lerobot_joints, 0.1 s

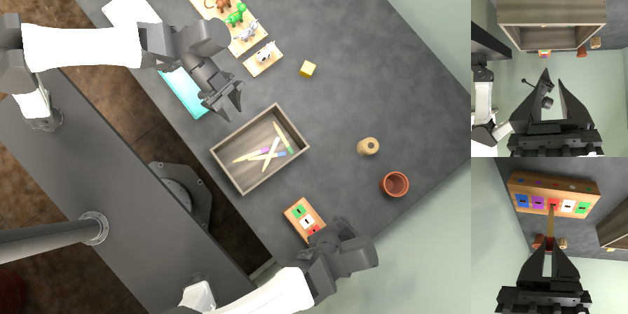R joints -22 -5 120 33 81 -15, 379 -410 943, 54 -5 -84, 7 100 -1, 11. L joints 33 20 89 27 43 -35, 409 -50 1011, 1 -87 -49, 100 2 -2, 32. Camera 277 -196 1814, 8 8 -99, 73 -68 1
{"right_j1.pos": -21.6, "right_j2.pos": -4.5, "right_j3.pos": 119.7, "right_j4.pos": 33.4, "right_j5.pos": 81.1, "right_j6.pos": -14.9, "right_grip.pos": 15, "left_j1.pos": 32.5, "left_j2.pos": 20.2, "left_j3.pos": 88.7, "left_j4.pos": 26.8, "left_j5.pos": 42.8, "left_j6.pos": -35.5, "left_grip.pos": 43}

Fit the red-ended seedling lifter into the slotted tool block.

{"right_j1.pos": -21.5, "right_j2.pos": -4.1, "right_j3.pos": 120.6, "right_j4.pos": 32.3, "right_j5.pos": 81.1, "right_j6.pos": -14.9, "right_grip.pos": 10, "left_j1.pos": 32.5, "left_j2.pos": 20.2, "left_j3.pos": 88.7, "left_j4.pos": 26.8, "left_j5.pos": 42.8, "left_j6.pos": -35.5, "left_grip.pos": 43}
